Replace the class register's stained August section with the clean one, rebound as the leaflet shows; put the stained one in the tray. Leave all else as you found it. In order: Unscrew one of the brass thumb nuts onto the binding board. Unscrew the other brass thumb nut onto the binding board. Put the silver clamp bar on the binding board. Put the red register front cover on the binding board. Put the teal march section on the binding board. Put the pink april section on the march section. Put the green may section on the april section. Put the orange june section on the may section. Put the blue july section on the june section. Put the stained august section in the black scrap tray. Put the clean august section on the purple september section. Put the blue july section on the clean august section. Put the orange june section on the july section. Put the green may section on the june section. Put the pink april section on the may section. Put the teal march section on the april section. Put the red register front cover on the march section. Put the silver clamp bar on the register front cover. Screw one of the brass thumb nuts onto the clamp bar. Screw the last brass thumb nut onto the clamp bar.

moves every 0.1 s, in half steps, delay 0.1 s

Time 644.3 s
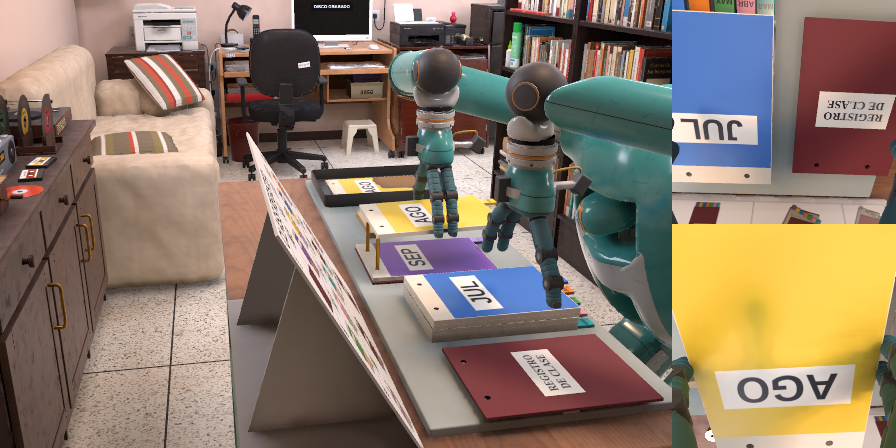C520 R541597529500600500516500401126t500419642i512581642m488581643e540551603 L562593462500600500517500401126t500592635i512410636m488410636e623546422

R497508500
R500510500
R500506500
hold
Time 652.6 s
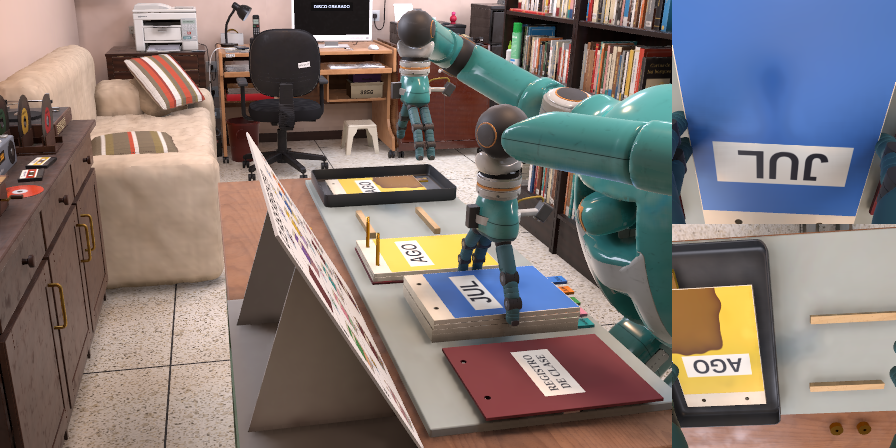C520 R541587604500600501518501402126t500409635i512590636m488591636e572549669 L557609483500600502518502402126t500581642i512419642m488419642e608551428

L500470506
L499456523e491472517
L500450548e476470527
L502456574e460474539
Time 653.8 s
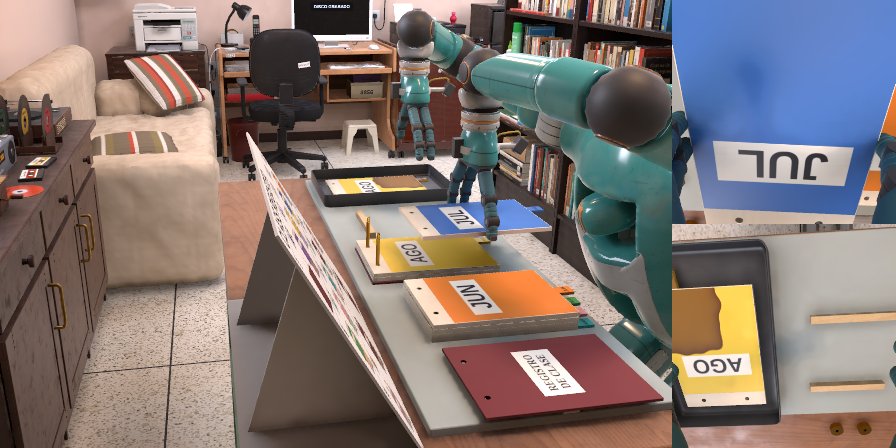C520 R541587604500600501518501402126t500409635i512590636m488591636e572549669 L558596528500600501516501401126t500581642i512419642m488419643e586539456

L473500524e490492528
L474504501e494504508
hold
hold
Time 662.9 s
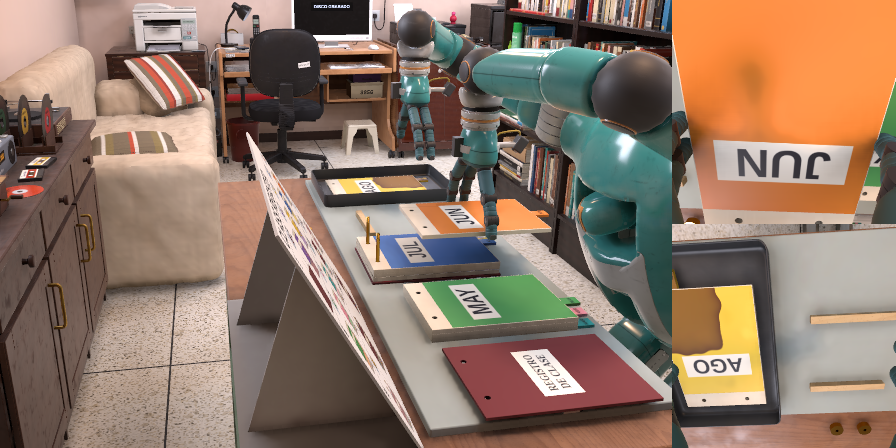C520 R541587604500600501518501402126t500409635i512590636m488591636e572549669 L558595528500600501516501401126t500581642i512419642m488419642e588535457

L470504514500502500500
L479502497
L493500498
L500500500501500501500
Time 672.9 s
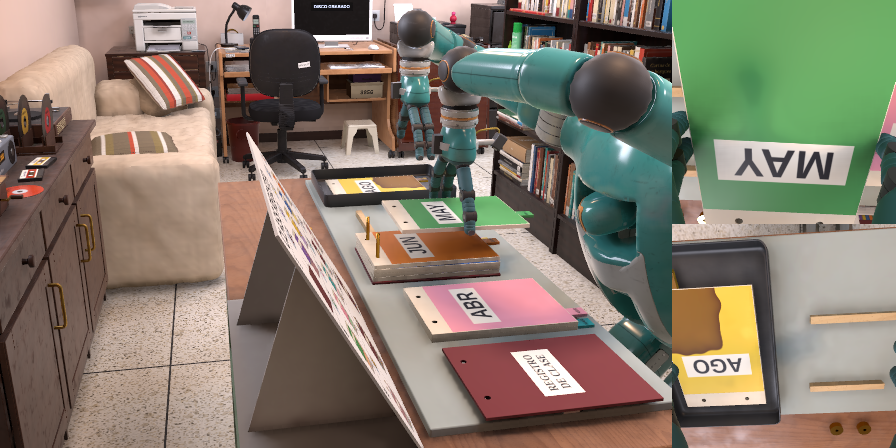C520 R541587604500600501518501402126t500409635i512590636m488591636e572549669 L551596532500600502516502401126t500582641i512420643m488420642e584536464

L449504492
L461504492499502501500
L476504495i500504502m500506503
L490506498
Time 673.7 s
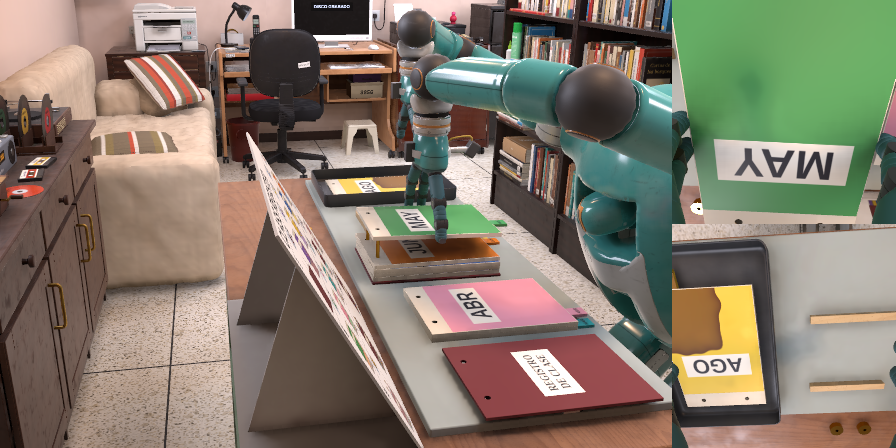C520 R541587604500600501518501402126t500409635i512590636m488591636e572549669 L540598530500600502515502401126t500582641i512420643m488420643e581540467

hold
L501500499
hold
hold
L500512500
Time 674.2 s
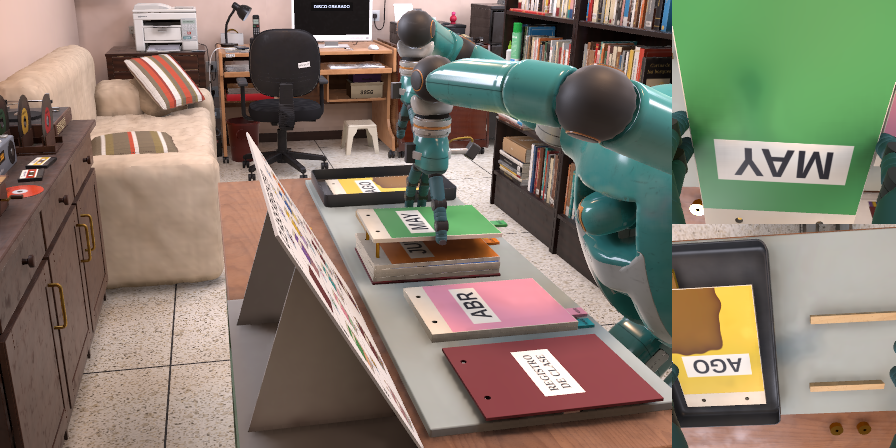C520 R541587604500600501518501402126t500409635i512590636m488591636e572549669 L540599530500600502515501401126t500582641i512420643m488420643e581540467

L500524500
L500532500
L500534500
L500530500e497508500
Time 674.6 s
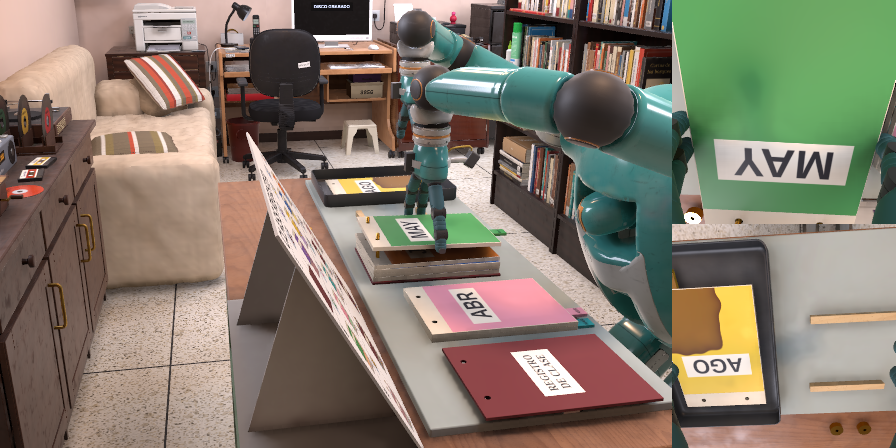C520 R541587604500600501518501402126t500409635i512590636m488591636e572549669 L540603530500600501515501401126t500582641i512420643m488420643e580542466

L500520500
L500508500
L500504500
hold
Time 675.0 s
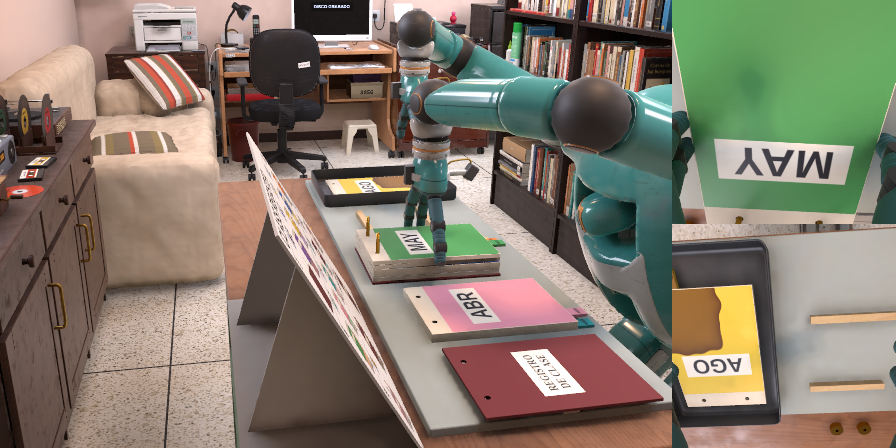C520 R541587604500600501518501402126t500409635i512590636m488591636e572549669 L540608530500600502515502401126t500582641i512419643m488420643e579543466

hold
Lt500497501i500502501m500503501
L500502500t500499500i500500501m500500501
Lt500501499i500498499m500499499
Lt500503498i500498498m500498498
L500500500t500504497i500497497m500497497
Lt500508494i500493494m500492494
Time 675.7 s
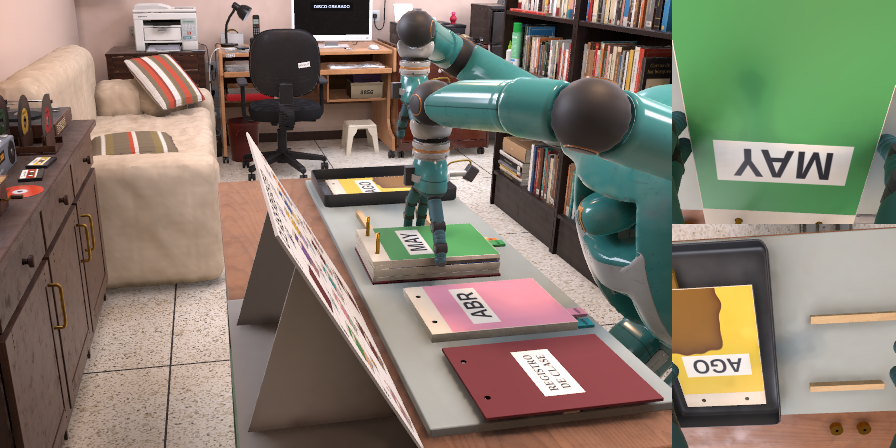C520 R541587604500600501518501402126t500409635i512590636m488591636e572549669 L540608530500600502515502401126t500584640i512417641m488418641e579543466

Lm500493495
Lt500505497i500495497
L500498500
L500486500
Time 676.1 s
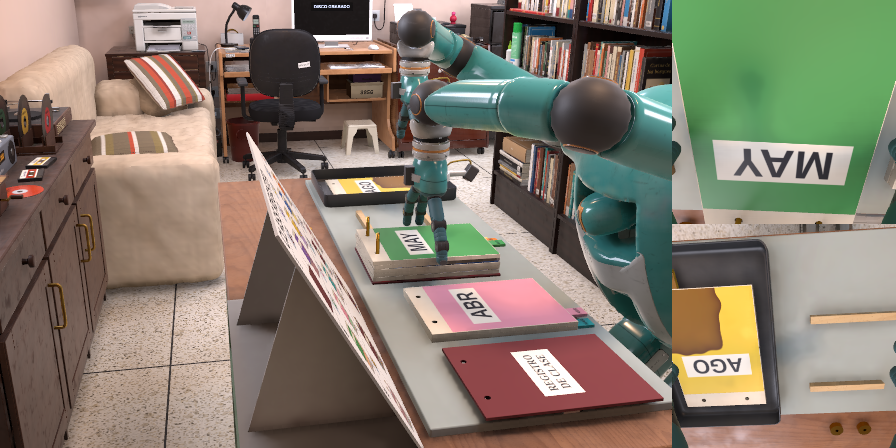C520 R541587604500600501518501402126t500409635i512590636m488591636e572549669 L540608530500600501515501401126t500591635i512410636m488411636e579543466

L502474496m500499500
L510472472
L521476446
L528486424
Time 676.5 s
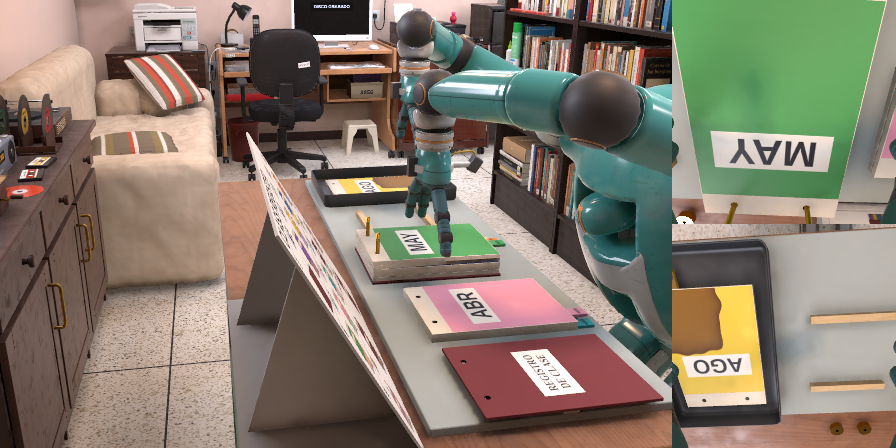C520 R541587605500600500518500402126t500409635i512590636m488591636e572549669 L541603526500600501515501401126t500592635i512410636m488409636e581541464

L533498411501498499500
L535504407
L535504407
L535504407
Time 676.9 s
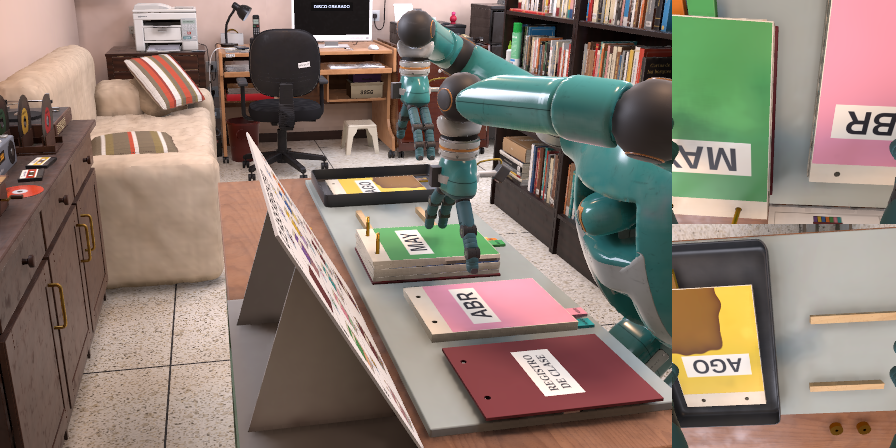C520 R541587604500600500518500402126t500409635i512590636m488591636e572549669 L548603507500600502516502401126t500592635i512410636m488409636e591541447

L533506408e564502440
L530512419499498499500
L526520433
L516528456
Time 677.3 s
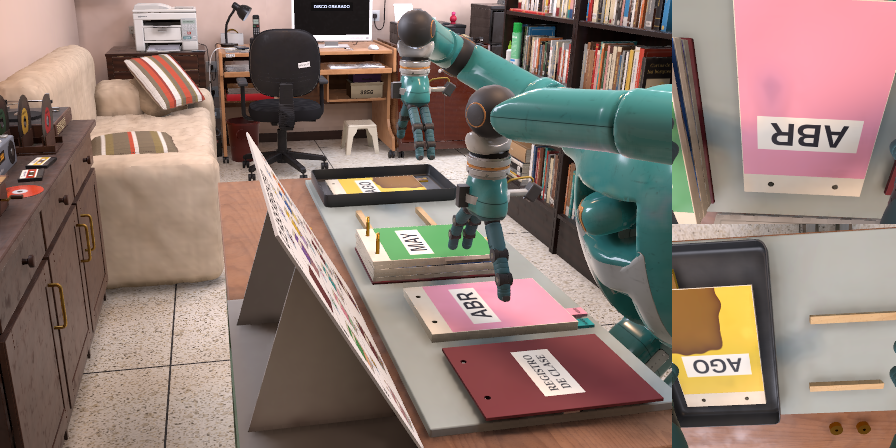C520 R541587604500600500518500402126t500409635i512590636m488591636e572549669 L555605488500600502517502401126t500592635i512410636m488409636e605542434

L507528478
L502518493
hold
hold
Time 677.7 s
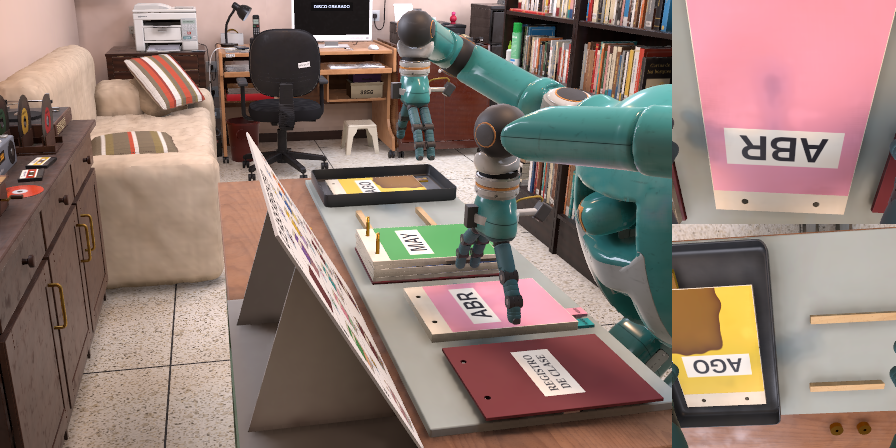C520 R541587604500600501518501402126t500409635i512590636m488591636e572549669 L557609483500600502517502401126t500592635i512410636m488409636e609545429

hold
L501510501
L501522501
L501526501
L500522500
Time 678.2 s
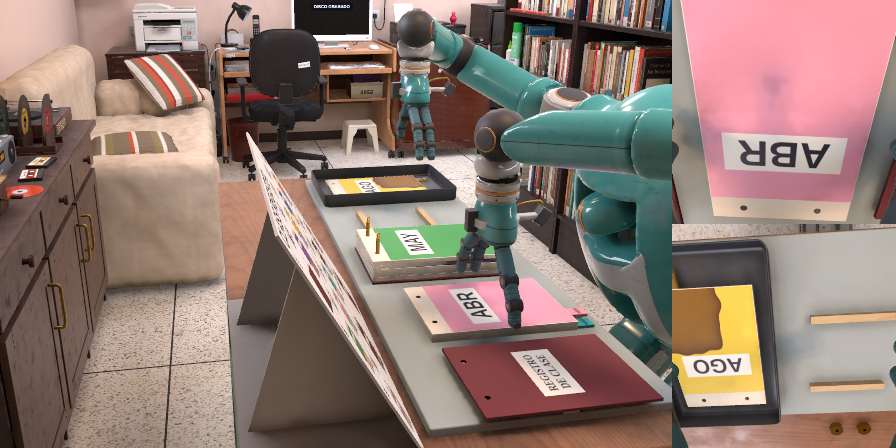C520 R541587604500600501518501402126t500409635i512590636m488591636e572549669 L557612483500600502517502401126t500592635i512410636m488409636e609546429

L500512500
hold
hold
L500500500t500492506i500509506m500509506
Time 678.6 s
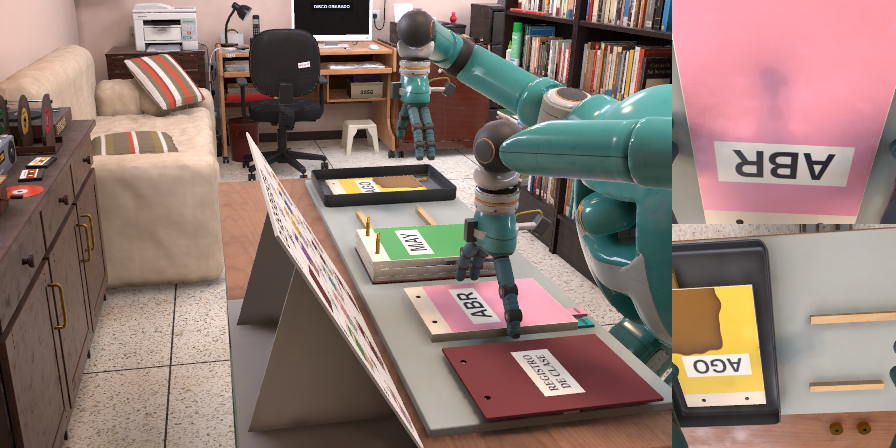C520 R541587604500600501518501402126t500409635i512590636m488591636e572549669 L557615483500600502517502401126t500592635i512410636m488409636e608547429

Lt500489508i500513508m500513508
Lt500488508i500512508m500512508
Lt500489506i500511506m500511506
Lt500498500i500500499m500499499
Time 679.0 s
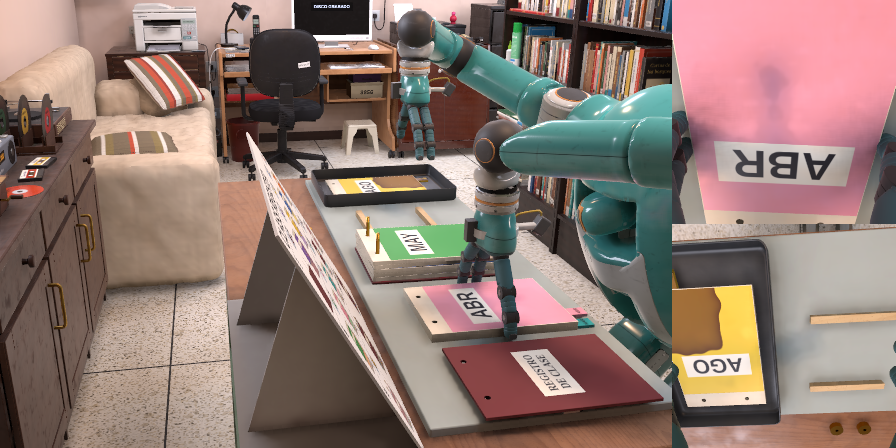C520 R541587604500600501518501402126t500409635i512590636m488591636e572549669 L557615483500600502517502401126t500583641i512419643m488419643e608547429

Lt500496502i500502500m500501500
Lt500494503i500503501m500502501
Li500504502m500504501
Lt500492503i500506503m500506502
Li500507503
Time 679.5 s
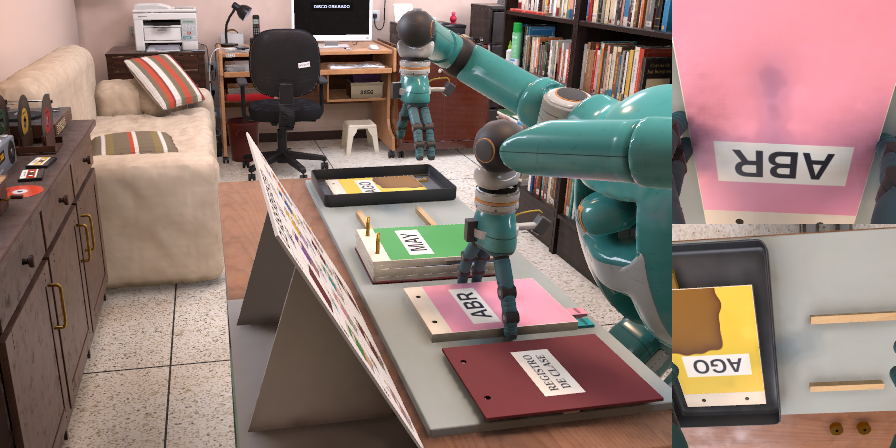C520 R541587604500600501518501402126t500409635i512590636m488591636e572549669 L557615483500600502517502401126t500582641i512419642m488420642e608547429

Lt500492504m500505503
hold
L500490500500498500500i500506503
L500474500
L499458501
L499446501
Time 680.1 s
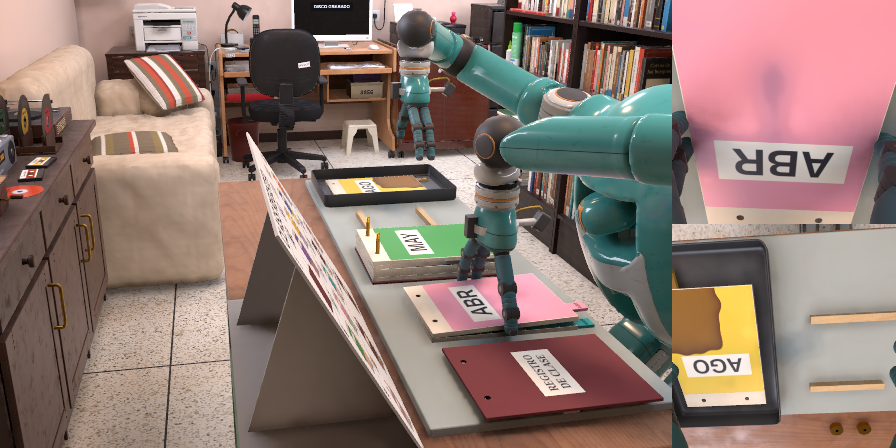C520 R541587604500600501518501402126t500409635i512590636m488591636e572549669 L557612483500600502518502402126t500581642i512419643m488419643e608546429

L499442511
L501444531
L503456560e473470533
L501474585500502500500e456470547
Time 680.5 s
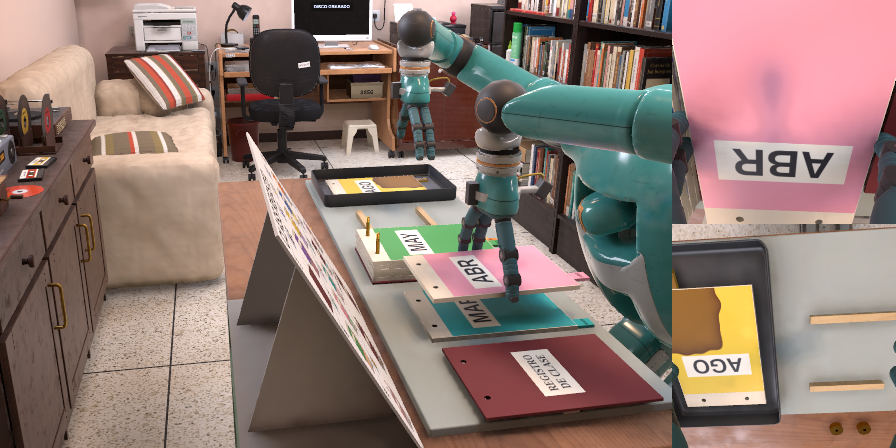C520 R541587604500600501518501402126t500409635i512590636m488591636e572549669 L557602485500600502518502402126t500581642i512419643m488419643e608542431

L502486601
L503492605
L503492605
L504494606500502500500
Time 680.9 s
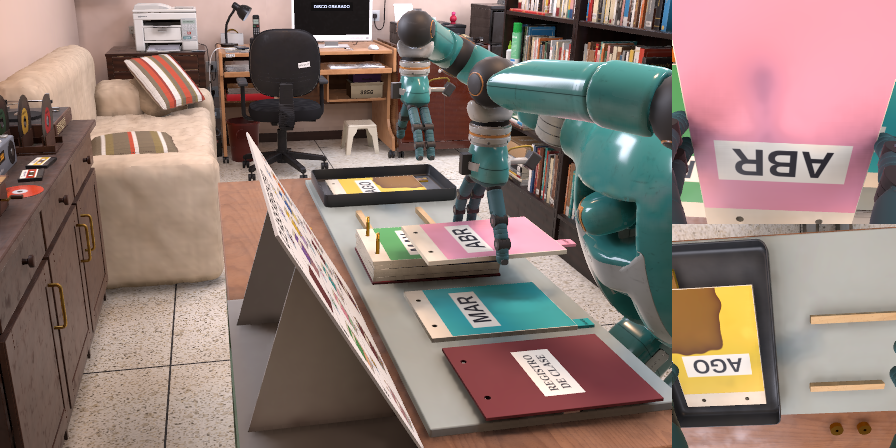C520 R541587604500600501518501402126t500409635i512590636m488591636e572549669 L558596507500600501517501401126t500581642i512419643m488419643e597537443

L502494601
L495496590501502501500
L484498563t500494502i500507503
L473502527
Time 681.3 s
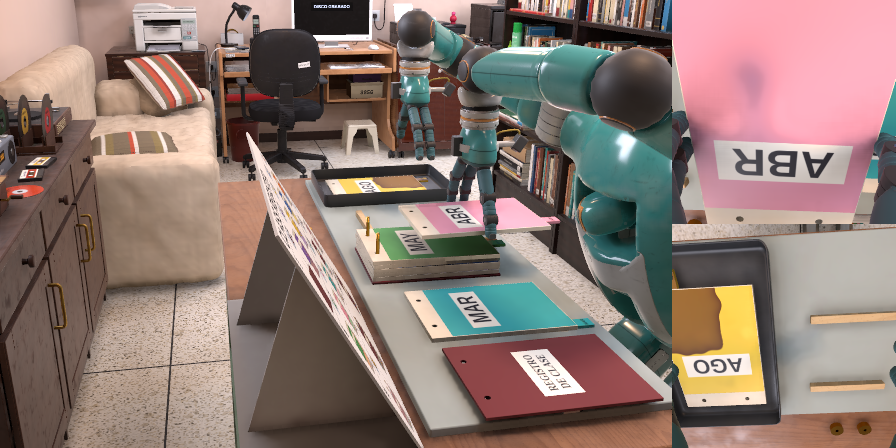C520 R541587604500600501518501402126t500409635i512590636m488591636e572549669 L558595527501600501516501401126t500581642i512419643m488419643e587534460

L474504501
L486502496
hold
hold
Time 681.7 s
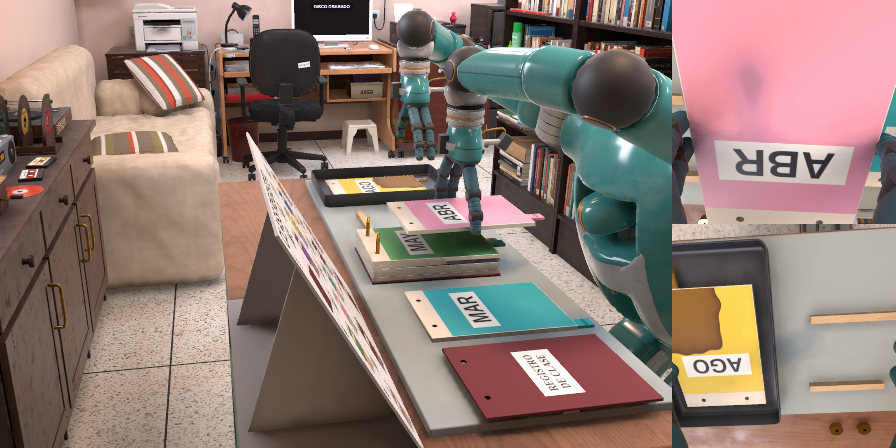C520 R541587604500600501518501402126t500409635i512590636m488591636e572549669 L554596532500600502515502401126t500582641i512420643m488420643e584535464

L487500498
L471500494
L455500492e492504512
L448500490
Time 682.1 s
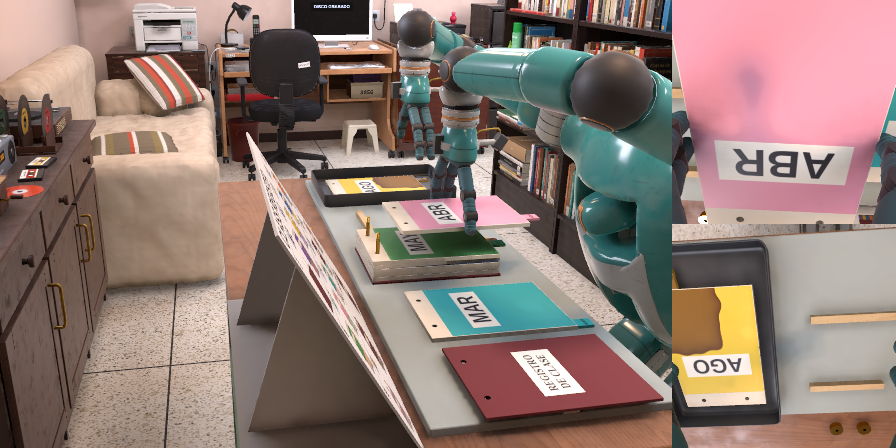C520 R541587604500600501518501402126t500409635i512590636m488591636e572549669 L551596532500600502515502401126t500582641i512420643m488420643e584536464

L455500492
L468502494
L483504496
L494508500
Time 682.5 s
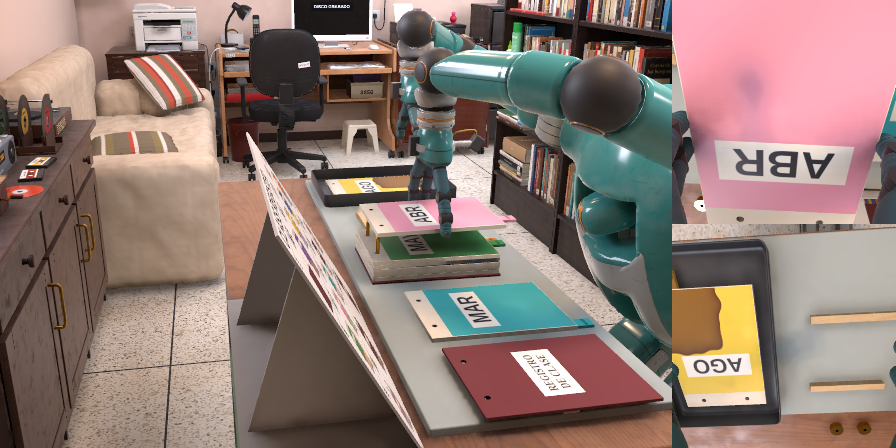C520 R541587604500600501518501402126t500409635i512590636m488591636e572549669 L542596530500600502515502401126t500582641i512420643m488420643e582537467

L500508500
L501508501
L500504500
hold
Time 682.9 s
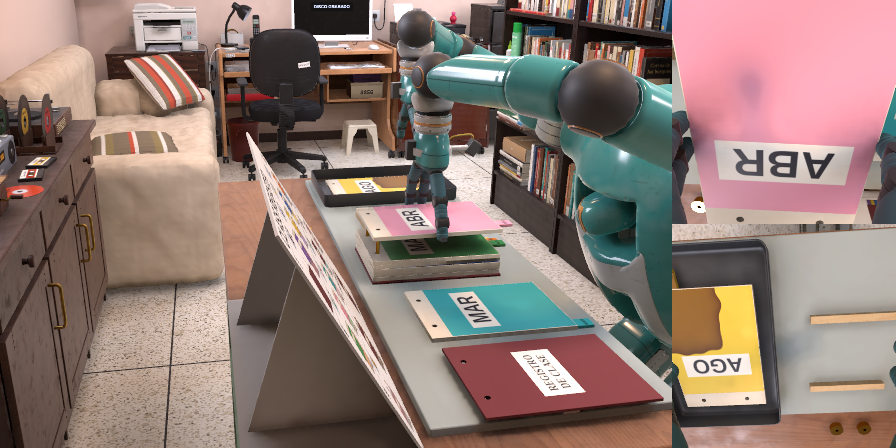C520 R541587604500600501518501402126t500409635i512590636m488591636e572549669 L540598530500600502515502401126t500582641i512420643m488420643e581538467

hold
hold
L501510501
L501522501
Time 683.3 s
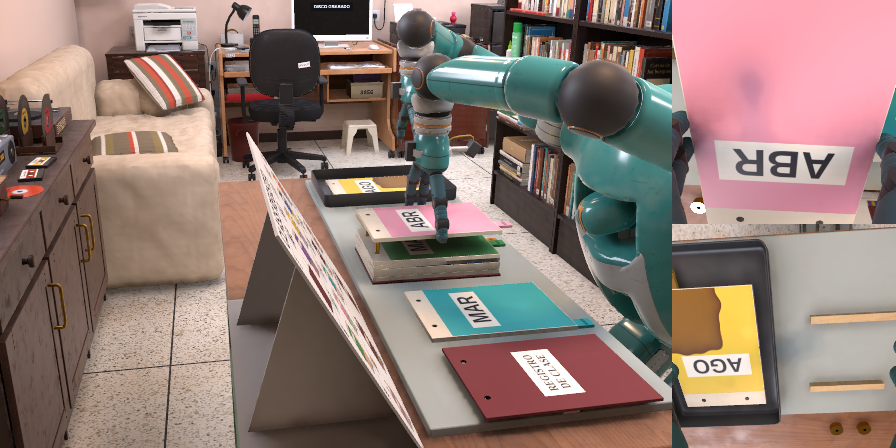C520 R541587604500600501518501402126t500409635i512590636m488591636e572549669 L540598530500600502515502401126t500582641i512420643m488420643e581538467

L500530500t500493504m500504502
L501532499
L501526499
L500516500
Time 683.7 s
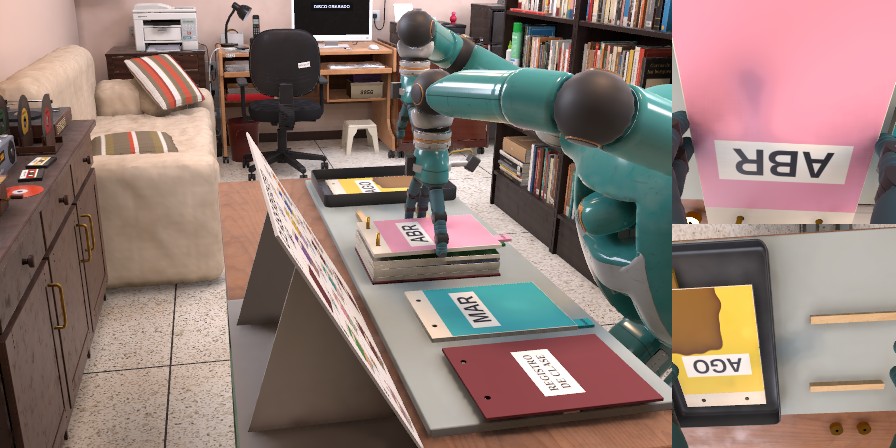C520 R541587604500600501518501402126t500409635i512590636m488591636e572549669 L541605530500600502515502401126t500582642i512420643m488419643e580541466

L500508500
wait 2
Lt500496502i500503502m500502501
Lt500501500i500501500m500501500
L500500500t500502499i500499499m500499499
Lt500502498i500497498m500497498
Lt500503497i500496497m500496497
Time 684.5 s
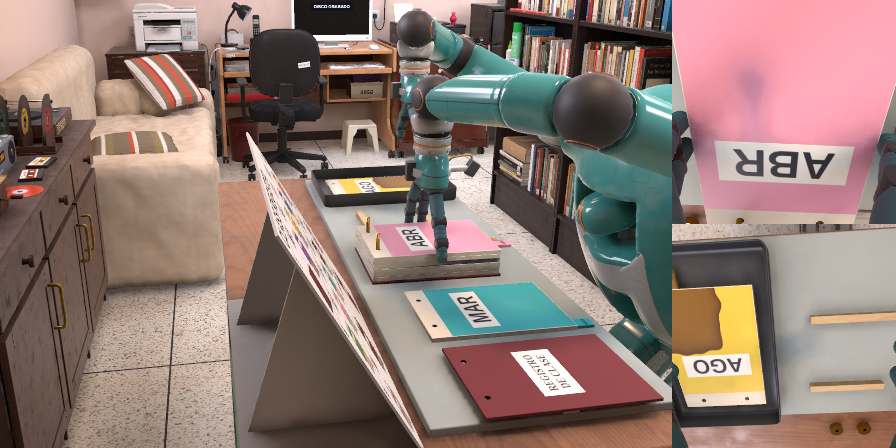C520 R541587604500600501518501402126t500409635i512590636m488591636e572549669 L541606530500600502515502401126t500584641i512419642m488418642e580542466

Lt500507494i500492494m500492494
Lt500507495i500493495m500492495
hold
L500498500m500498498
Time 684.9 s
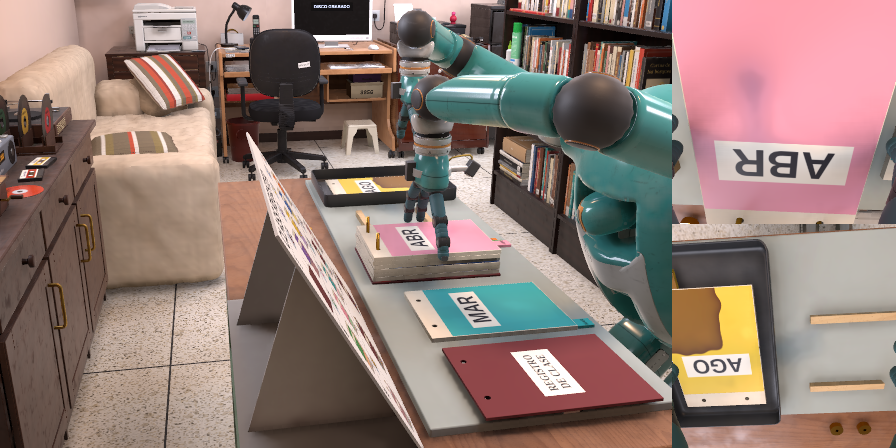C520 R541587604500600501518501402126t500409635i512590636m488591636e572549669 L541606530500600502515502401126t500590636i512411637m488411637e580542466

L500486500
L502472496
L511470471
L521476443
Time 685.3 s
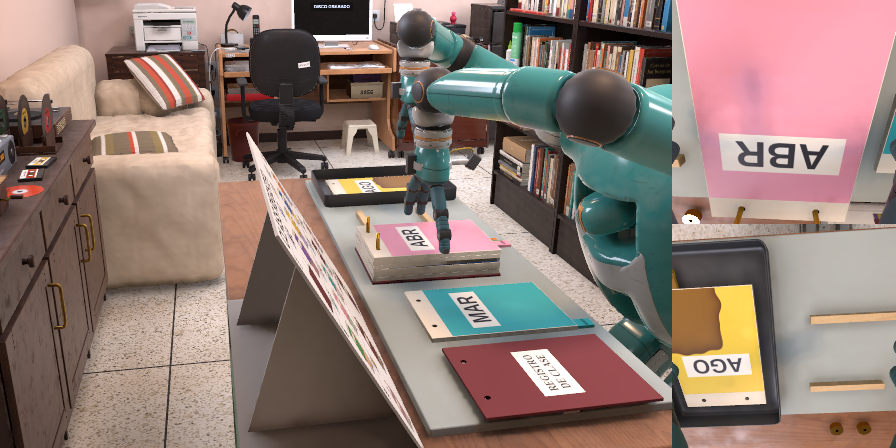C520 R541587604500600501518501402126t500409635i512590636m488591636e572549669 L541602529500600502515502401126t500592635i512410636m488410636e581541466

L530488419
L535498407
L536502403499498499500
L536504403e562502425
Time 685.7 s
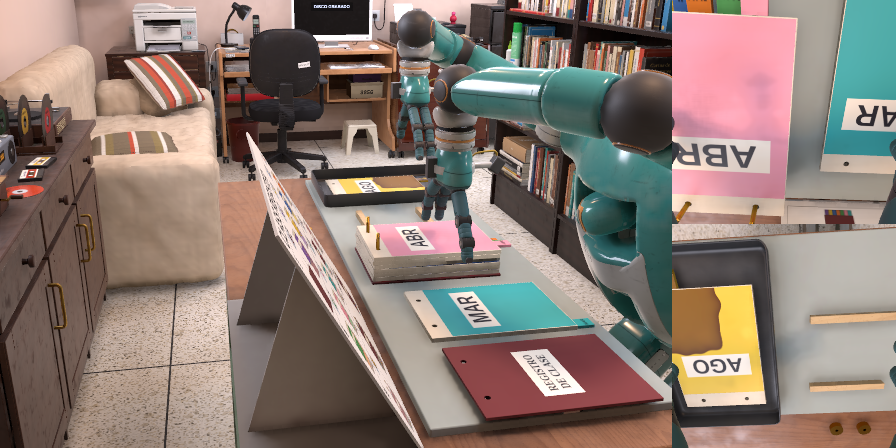C520 R541587604500600500518500402126t500409635i512590636m488591636e572549669 L546600514499600502515502401126t500592635i512410636m488410636e589540451

L536506403e565506431
L535510407501498499500e567508437
L531526421
L524538440
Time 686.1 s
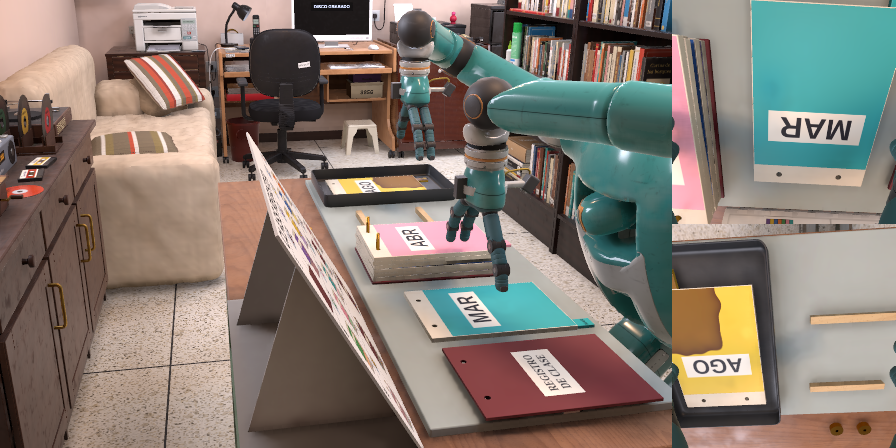C520 R541587604500600500518500402126t500409635i512590636m488591636e572549669 L554602492500600502517502401126t500592635i512410636m488410636e603541435

L515542465
L505536488
L500520497
L500506500
